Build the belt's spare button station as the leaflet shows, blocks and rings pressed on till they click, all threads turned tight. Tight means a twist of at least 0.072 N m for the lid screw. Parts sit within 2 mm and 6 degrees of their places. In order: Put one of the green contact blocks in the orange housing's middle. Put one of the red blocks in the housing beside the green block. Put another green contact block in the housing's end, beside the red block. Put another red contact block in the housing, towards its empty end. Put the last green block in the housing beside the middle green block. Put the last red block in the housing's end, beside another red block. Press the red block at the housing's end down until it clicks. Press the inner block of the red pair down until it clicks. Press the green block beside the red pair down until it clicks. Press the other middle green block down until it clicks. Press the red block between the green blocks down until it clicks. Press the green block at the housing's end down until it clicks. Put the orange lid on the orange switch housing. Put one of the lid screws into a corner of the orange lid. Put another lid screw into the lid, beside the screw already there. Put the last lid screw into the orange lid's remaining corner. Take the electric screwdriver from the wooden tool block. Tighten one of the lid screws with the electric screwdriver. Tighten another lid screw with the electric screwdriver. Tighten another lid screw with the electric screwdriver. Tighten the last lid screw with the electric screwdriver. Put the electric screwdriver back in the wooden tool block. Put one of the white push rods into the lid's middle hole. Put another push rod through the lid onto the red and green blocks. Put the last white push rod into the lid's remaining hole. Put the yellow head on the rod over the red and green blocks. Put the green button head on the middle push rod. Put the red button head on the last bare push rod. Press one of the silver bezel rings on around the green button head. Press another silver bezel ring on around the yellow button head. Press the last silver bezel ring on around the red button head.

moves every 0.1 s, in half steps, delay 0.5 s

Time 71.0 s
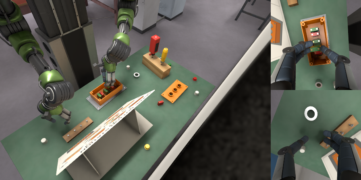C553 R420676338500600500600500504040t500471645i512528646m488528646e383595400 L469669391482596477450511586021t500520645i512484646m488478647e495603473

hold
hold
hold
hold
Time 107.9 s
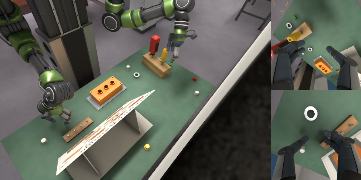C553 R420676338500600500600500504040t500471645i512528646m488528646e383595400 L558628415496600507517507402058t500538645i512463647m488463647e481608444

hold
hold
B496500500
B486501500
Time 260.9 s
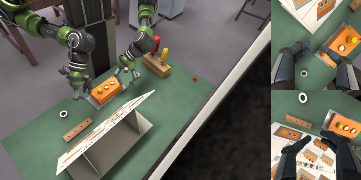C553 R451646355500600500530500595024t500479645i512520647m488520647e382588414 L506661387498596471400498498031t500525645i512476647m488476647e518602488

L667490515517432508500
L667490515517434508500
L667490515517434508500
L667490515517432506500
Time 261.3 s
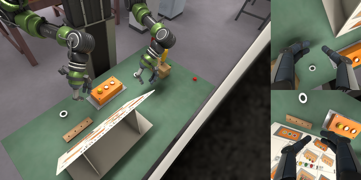C553 R451646354500600500530500595024t500479645i512520647m488520647e382588414 L534659389503598479409493458031t500525645i512476647m488476647e503603482

L667490517517430506500
L667488517515426506500
L641490514513436507500
L592492510509456505500
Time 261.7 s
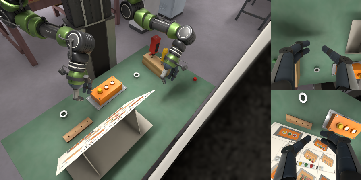C553 R451646354500600500530500595024t500479645i512520647m488520647e382588414 L559658392503599488429494430031t500525645i512476647m488476647e504607467

L545496505506478501500
hold
L504498500
L500498500
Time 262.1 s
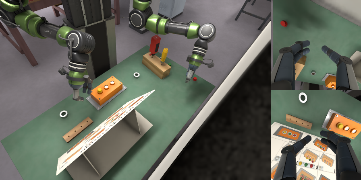C553 R451646354500600500530500595024t500479645i512520647m488520647e382588414 L588656395500600498467499406031t500525645i512476647m488476647e517609455

hold
hold
hold
B492501504
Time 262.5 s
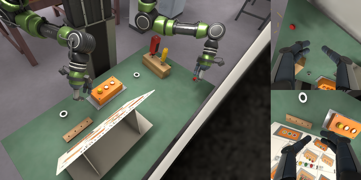C553 R451646354500600500530500595024t500479645i512520647m488520647e382588414 L592656395500600500473500404031t500525645i512476647m488476647e521609452

B479502510
B465504517
B453505522
B445505526
B442505528
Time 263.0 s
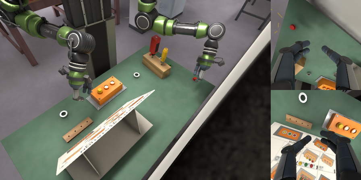C553 R452646355500600500529500596024t500479645i512520647m488520647e381588415 L592656396500600501473501404031t500525645i512476647m488476647e520609453

B443505527
B449504524
B459503520
B472503514
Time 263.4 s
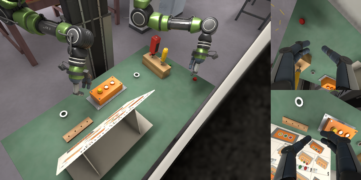C553 R446646370500600500524500597024t500479645i512520647m488520647e371588425 L583656420500600501479501402031t500525645i512476647m488476647e508609473

B486502507
hold
hold
hold
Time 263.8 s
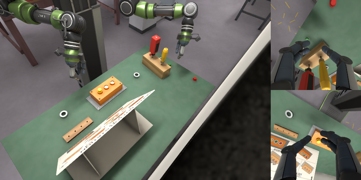C553 R438646387500600499517501599024t500479645i512520647m488520647e361588437 L572655446501600500486500401031t500525645i512476647m488476647e494609494

hold
hold
hold
hold
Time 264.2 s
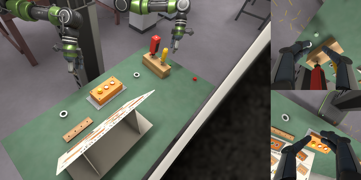C553 R437646390500600500515500599024t500479645i512520647m488520647e360589439 L570656452500600500488500401031t500525645i512476647m488476647e491609498

hold
hold
L502508498
L500518500
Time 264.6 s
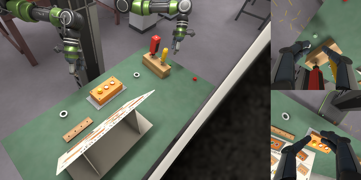C553 R437646390500600500515500599024t500479645i512520647m488520647e359588439 L570656452500600501488501401031t500525645i512476647m488476647e491609498

L498548500
L498580500
L500610500498498500500
L502616500
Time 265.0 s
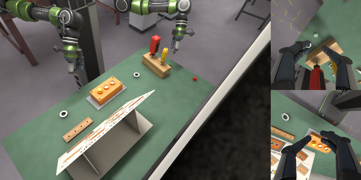C553 R437646390500600500515500599024t500479645i512520647m488520647e359588439 L570656452500600501488501401031t500525645i512476647m488476647e491609498

L500588500
L500550500
hold
hold
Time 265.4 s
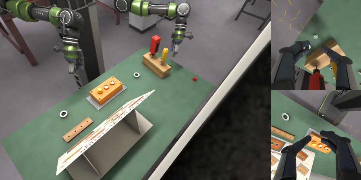C553 R437646390500600500515500599024t500479645i512520647m488520647e359588439 L570668452500600500488500401031t500525645i512476647m488476647e491609498

hold
hold
hold
hold
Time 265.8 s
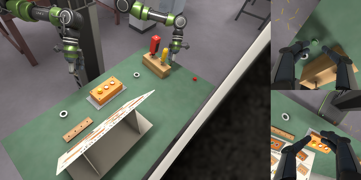C553 R437646390500600500515500599024t500479645i512520647m488520647e359588439 L570679452500600500489500401031t500525645i512476647m488476647e492609497

hold
hold
hold
L498498500
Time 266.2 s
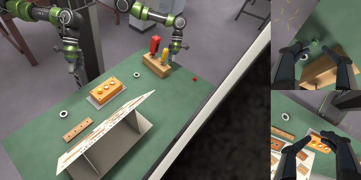C553 R437646390500600500515500599024t500479645i512520647m488520647e359588439 L570679451500600500489500401031t500525645i512476647m488476647e492609497

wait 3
L498514502
L498528504
L498538504
L498536502
L498524500
L498512500
hold
hold
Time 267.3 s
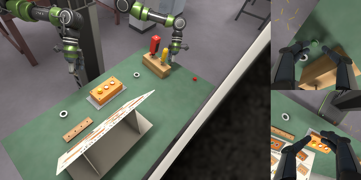C553 R437646390500600500515500599024t500479645i512520647m488520647e359588439 L570682452500600500489500401031t500525645i512476647m488476647e492609497

hold
Lt500493500i500509500m500508500
Lt500498500i500501500m500501500
Lt500496499i500504499m500503499
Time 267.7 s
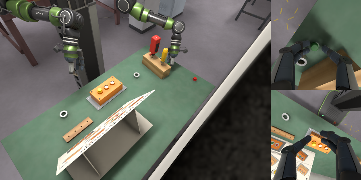C553 R437646390500600500515500599024t500479645i512520647m488520647e359588439 L570686452500600500489500401031t500525645i512476647m488476647e493609497

Lt500496500i500506500m500505500
Li500505500m500504500
Lt500497501m500504501
Lt500496501i500504500m500505500
Lt500498500i500501500m500502500
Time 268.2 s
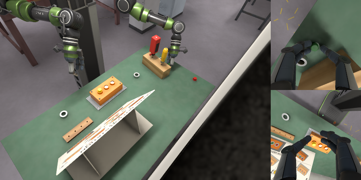C553 R437646390500600500515500599024t500479645i512520647m488520647e359588439 L570686452500600500489500401025t500521645i512480647m488479646e493609497

Lt500497499i500503499m500502499
Li500503499
Lt500496499i500505499m500503499
Lt500496499
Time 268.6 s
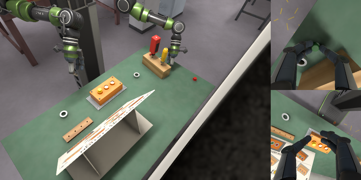C553 R437646390500600500515500599024t500479645i512520647m488520647e359588439 L570686452500600500489500401015t500517646i512485647m488484647e493609497

hold
hold
L498488502
L498474502m500503499
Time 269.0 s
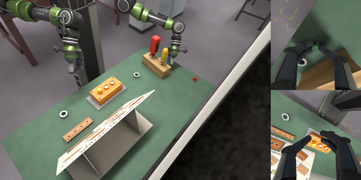C553 R437646390500600500515500599024t500479645i512520647m488520647e359588439 L570686452500600500489500401014t500516645i512485647m488485646e493609497

L501450492502504502500
L505428471505510506500
L510416430506524513500
L506414395508538521500
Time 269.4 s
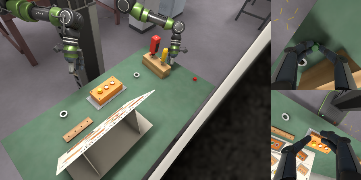C553 R437646390500600500515500599024t500479645i512520647m488520647e359588439 L570686452500600500489500401013t500516645i512486647m488485646e493609497

L488416375508548521500
L459424372506554517500
L422446380501554508500
L389468394498554502500
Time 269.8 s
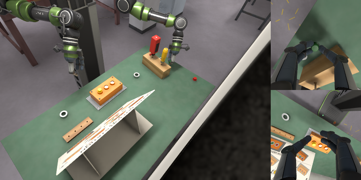C553 R437646390500600500515500599024t500479645i512520647m488520647e359588439 L571674445496600502480501402013t500516645i512486647m488485646e496609496

L365488411496550496500
L354498422493546495500
L350506435491540495500
L350508441491536495500
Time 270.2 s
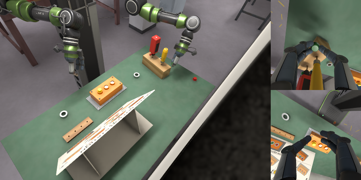C553 R437646390500600500515500599024t500479645i512520647m488520647e359588439 L565663426489599508454502411013t500516645i512486647m488485646e508606486

L349510449489532495500
L348508453490530497500
L346504457488528499500
L344500459488528503500
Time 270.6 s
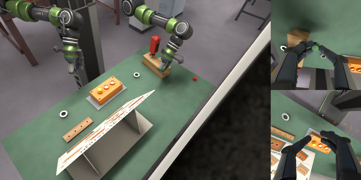C553 R437646390500600500515500599024t500479645i512520647m488520647e359588439 L538662410495600508429502430013t500516645i512486647m488485646e501607485

L345496461489532505500i500505498
L345494461491540505500
L345498461494556499500
L347504463497566494500
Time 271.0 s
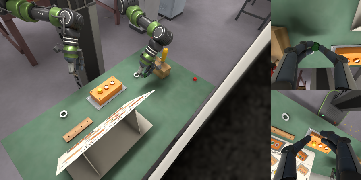C553 R437646390500600500515500599024t500479645i512520647m488520647e359588439 L512663401498600503417501444013t500516645i512486647m488485646e494608488

L363510467501566492500
L390514474503556492500
L438522485501536494500
L477526495500514498500
